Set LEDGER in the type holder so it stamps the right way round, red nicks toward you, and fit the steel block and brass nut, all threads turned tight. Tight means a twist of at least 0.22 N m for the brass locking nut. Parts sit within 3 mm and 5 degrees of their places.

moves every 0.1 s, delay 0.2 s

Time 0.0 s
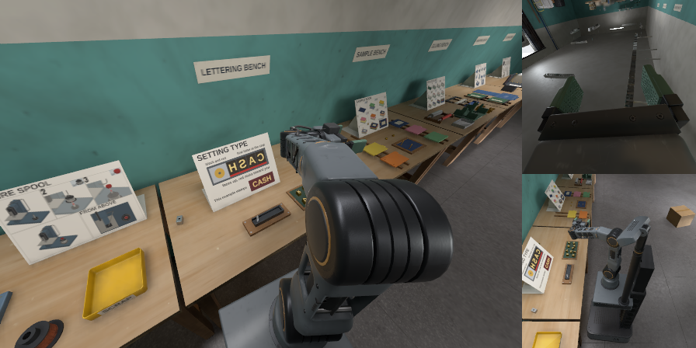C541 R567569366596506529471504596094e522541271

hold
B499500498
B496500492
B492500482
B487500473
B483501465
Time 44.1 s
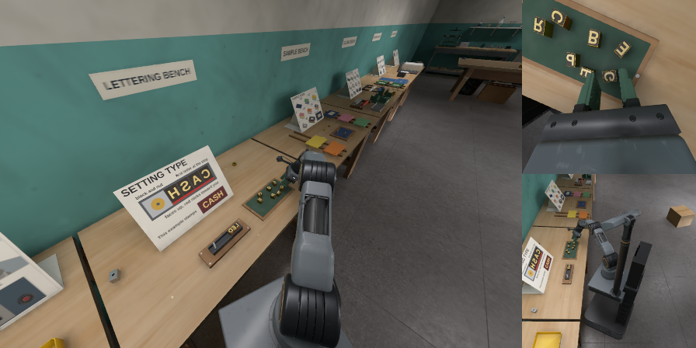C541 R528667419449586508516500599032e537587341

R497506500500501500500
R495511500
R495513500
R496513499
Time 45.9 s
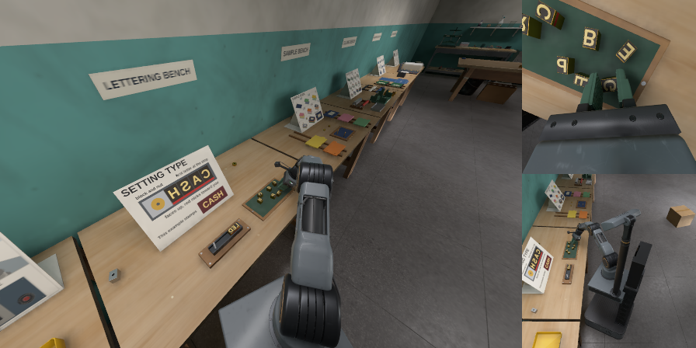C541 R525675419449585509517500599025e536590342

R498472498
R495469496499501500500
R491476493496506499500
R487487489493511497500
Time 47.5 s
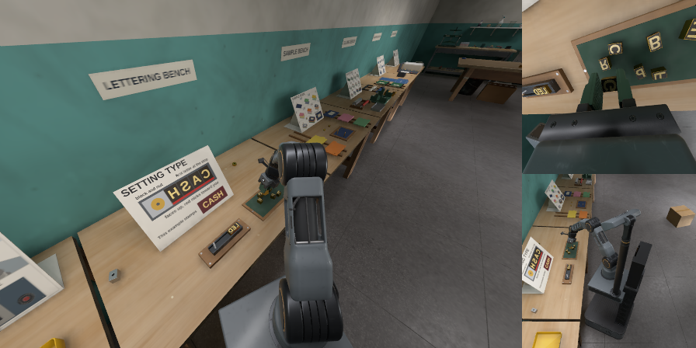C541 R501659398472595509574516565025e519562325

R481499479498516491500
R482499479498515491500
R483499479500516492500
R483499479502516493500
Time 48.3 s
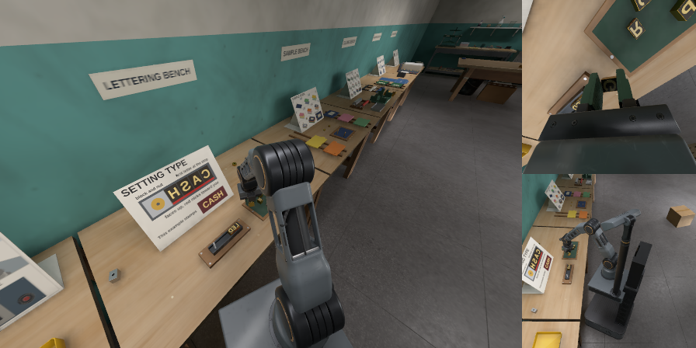C541 R484659379502599516597494522025e506554311

R485500478507516494500
R486499478507516494500
R486500478507517497500
R486501480508516499500
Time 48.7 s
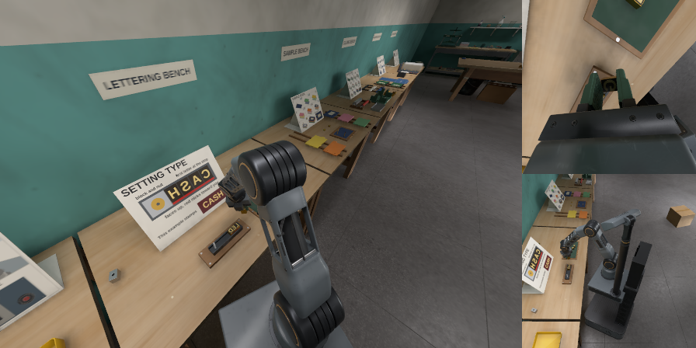C541 R478659371514596524599485500025e501552306

R487501480508516501500
R487500480509516502500
R488501480509516502500
R487501479509516503500
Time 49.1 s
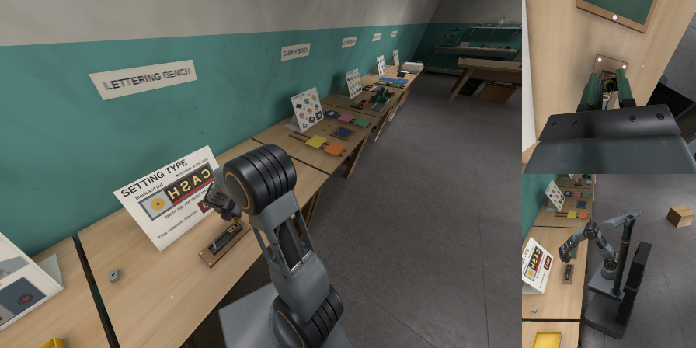C541 R471659360525592531594484470025e496552301

R488501480509516503500
R489501481508515502500
R491503485507513502500
R494504490506511502500
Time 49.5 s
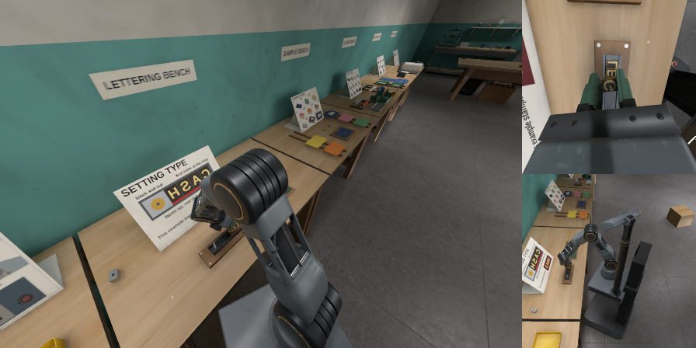C541 R465659351530588537585493447025e492552297

R496508493503507501500
R497510495
R499508497
R500502499
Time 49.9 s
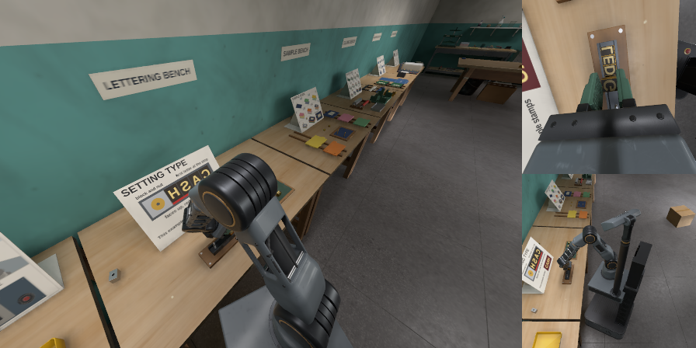C541 R462662346534585539575500434025e488553296

hold
hold
R499505500501500500500
R499510500
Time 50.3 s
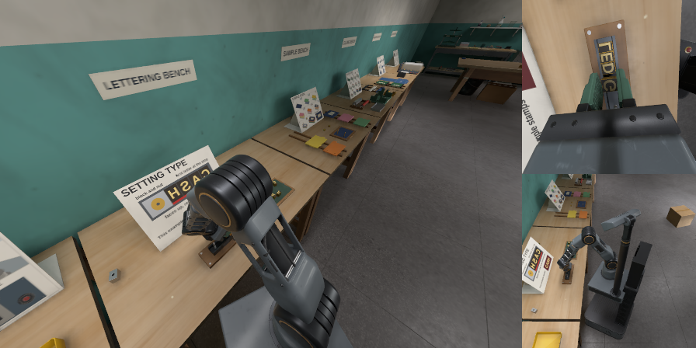C541 R461664345534585539575500434025e486554296

R500512500
R500510500
R501509501
R501507501
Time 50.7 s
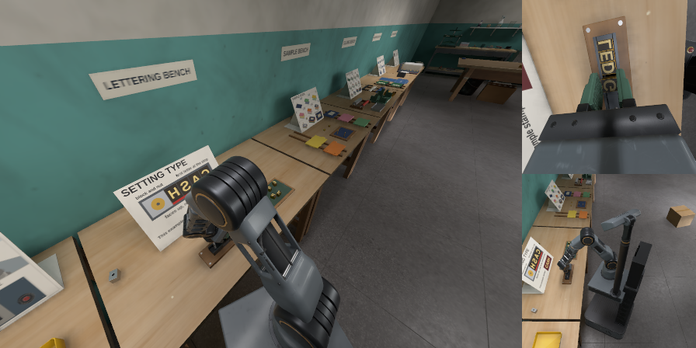C541 R461667345535585540575500434025e484556297

R502504502
R502501502
R502500502
R501500501
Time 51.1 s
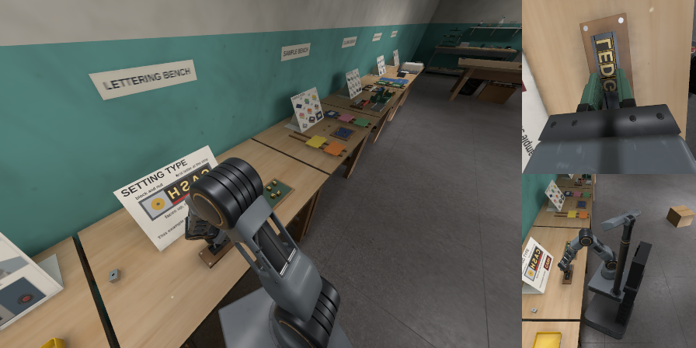C541 R462670346534585540575501434025e483558299

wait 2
R501500500500500500510
R501500500500500500507
hold
R500500501
hold
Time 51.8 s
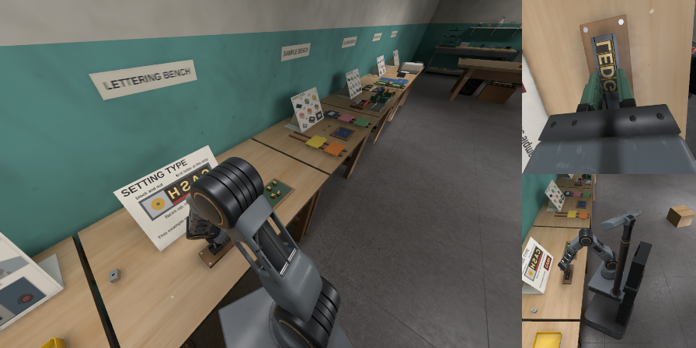C541 R462671346534585540575501434025e483558299

R500500500
hold
hold
hold
R500491500
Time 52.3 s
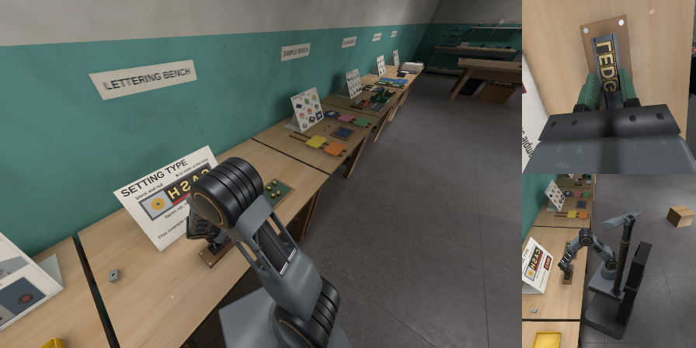C541 R462671347534585540575501434032e483558299

R501483502500500500503
R506481512500501500500
R511484525500503500500
R516491537500504500500
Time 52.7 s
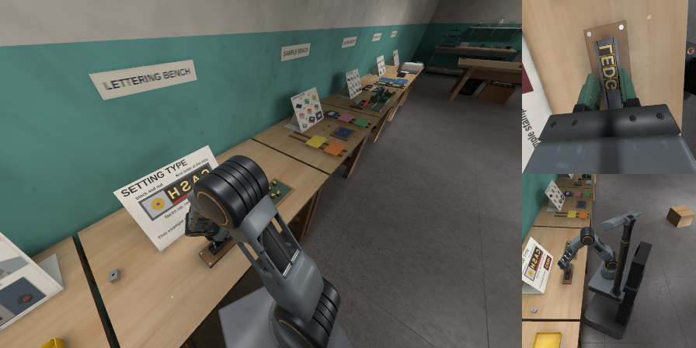C541 R462666348534585540575501434033e485556298

R520497544500505500500
R522500546500506500500
R524501547500506500500
R525501546501505500500
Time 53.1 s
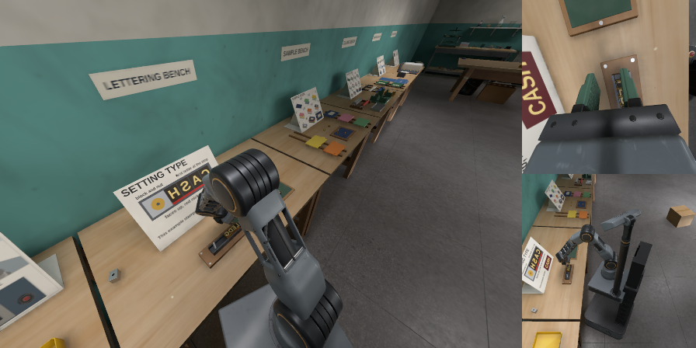C541 R470662364537585537570501428035e490556304

R526501546501505499500
R527501544500505499500
R528501543500505500500
R529500543501505500500
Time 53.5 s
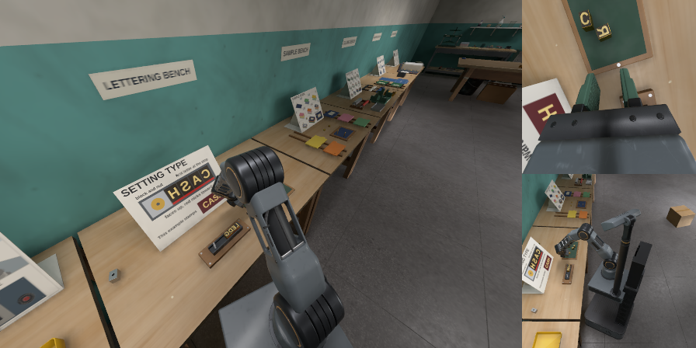C541 R480663382540585534564500423035e493561315

R531500543501505500500
R532501542500505500500
R532501541500504500500
R533501540501504499500
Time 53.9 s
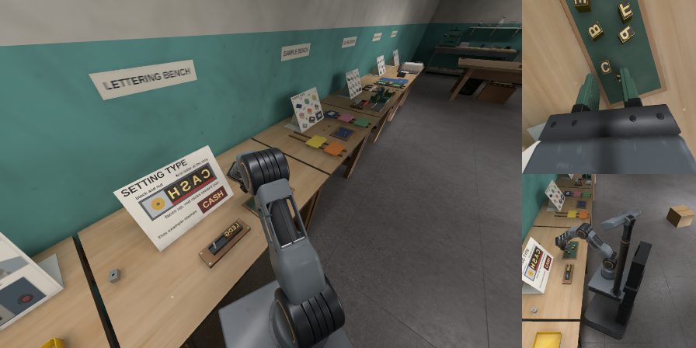C541 R494663401543585530558500418035e499568325

R533501538501505499500
R529502532501505500500
R525504527501504500500
R516508517
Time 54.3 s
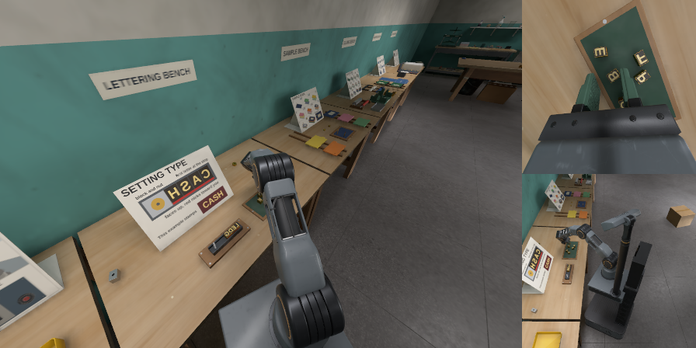C541 R510663420546585527551500414035e505577335

R507511509
R502507503
hold
hold
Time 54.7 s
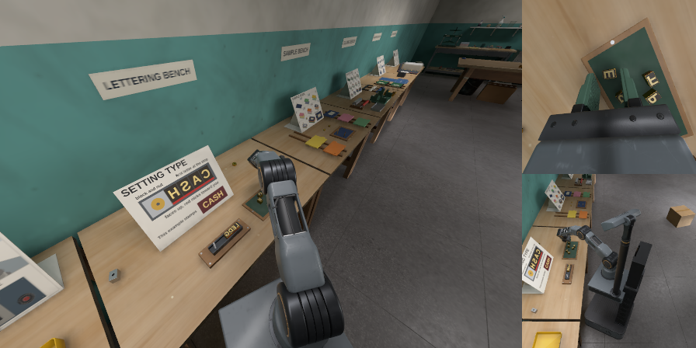C541 R516667427546585526548500413035e508585340

R499500500
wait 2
R503505502
R505511505500501500500
R505514505
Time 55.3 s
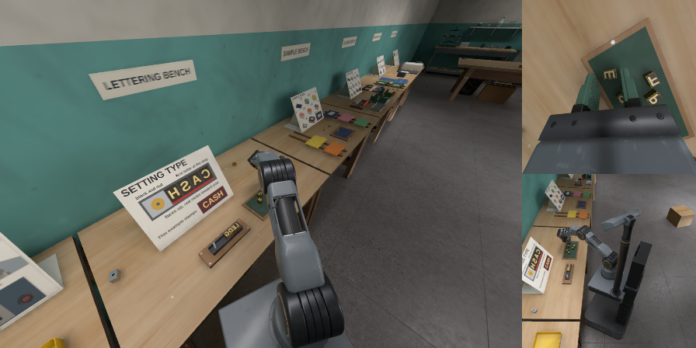C541 R516667427546585526549500413035e508586340

R503513502500501500500
R502512501
R501510501
R500506500
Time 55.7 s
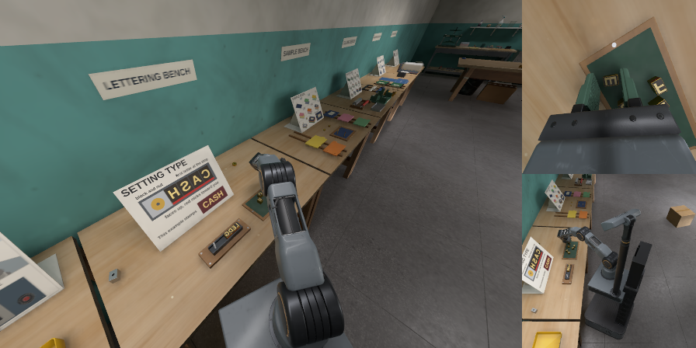C541 R518671428547585526548500412035e508590342

hold
hold
R500500500500500500481
hold
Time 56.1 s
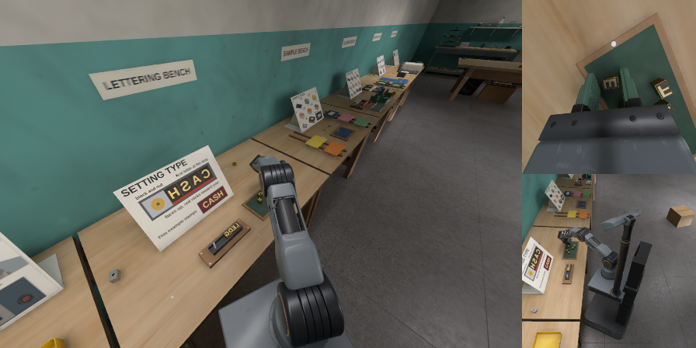C541 R518675429547585525547500412035e508592343

hold
hold
hold
hold
hold
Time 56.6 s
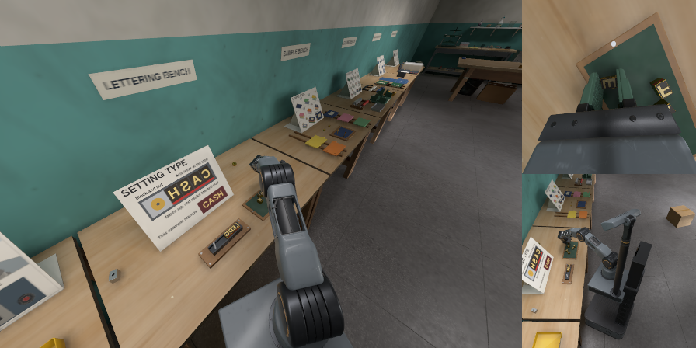C541 R518675429547585525547500412025e508592343

hold
R500491500
R500482500
R499473498
R495470495
R485475486499498500500
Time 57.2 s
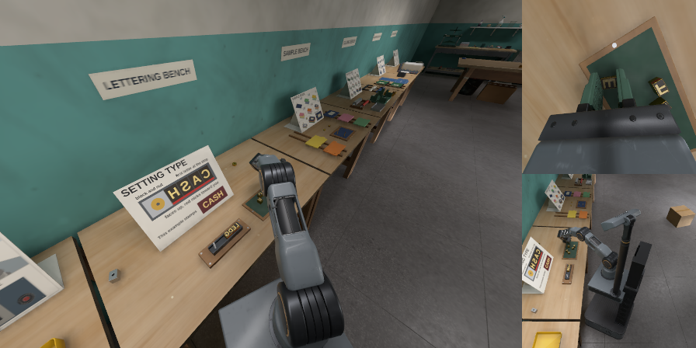C541 R518671429547585526547500412024e508590342

R476484475499497500500
R469491468500496500500
R466494465500496500500
R466496463500496500500
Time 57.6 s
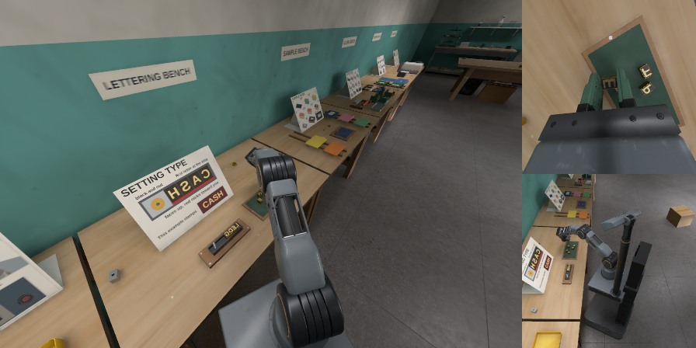C541 R512661422546585526550500413024e506579336

R467497462500495500500
R468498462500495500500
R469498462499496500500
R469499460499496500500
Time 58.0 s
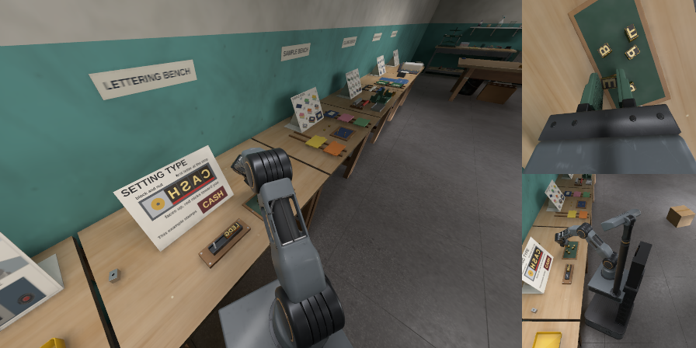C541 R497659406544585530556501417024e500568326

R470499459500496500500
R472499458500495500500
R474500459500495500500
R474500458500496500500
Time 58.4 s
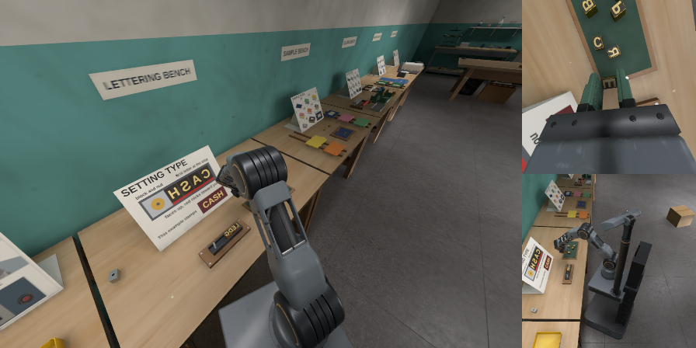C541 R483658389542584533561501421024e495562316

R474501457499496500500
R476501456499495500500
R478502456500495500500
R479503456500495500500
